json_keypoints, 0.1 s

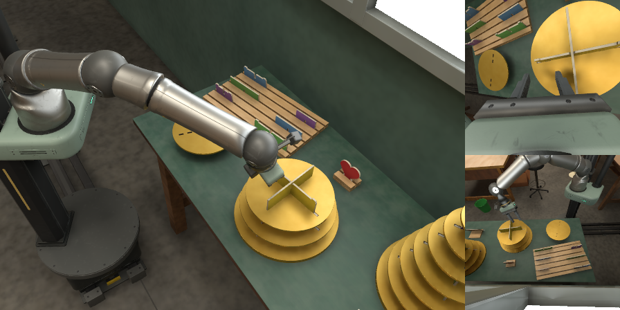R 671 -250 193, 14 46 -88, 54 -78 -32, 52. Base. Camera 563 -940 1054, 2 65 -76, 100 -3 0
{"arm": {"points": [654.9, -304.9, 298.5, 651.7, -221.9, 204.6, 691.0, -278.0, 181.5]}, "base": [0.0, 0.0, 0.000]}

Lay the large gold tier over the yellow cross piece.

{"arm": {"points": [627.7, -303.6, 277.0, 620.9, -203.7, 201.6, 654.4, -255.8, 164.3]}}
